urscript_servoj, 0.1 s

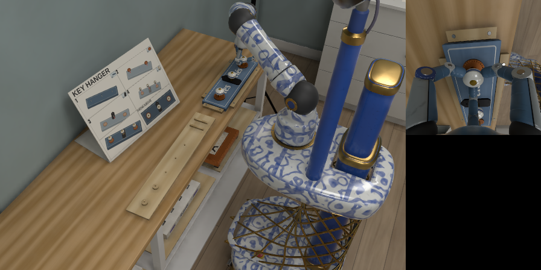R joints 21 63 -50 78 51 62 136, 431 -422 43, 1 -1 -100, -83 56 -1, 31, tips 0 -23 132, 20 12 132, -21 12 132. Torso joints 533. Base. Camera -153 1157 1265, 31 -63 -71, -89 -45 1
servoj([0.3581, 1.1023, -0.8724, 1.3566, 0.8866, 1.0796, 2.3707])
rq_move(199)
set_thumb([0.000, -0.023, 0.132])
set_index([0.020, 0.012, 0.132])
set_middle([-0.021, 0.012, 0.132])
set_torso([0.533])
set_base([0.000, 0.000, 0.0000])

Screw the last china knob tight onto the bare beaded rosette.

servoj([0.3399, 1.1163, -0.9076, 1.3586, 0.9148, 1.0958, 2.4095])
rq_move(226)
set_thumb([0.000, -0.019, 0.129])
set_index([0.014, 0.009, 0.128])
set_middle([-0.014, 0.007, 0.128])
set_base([0.000, 0.000, 0.0001])
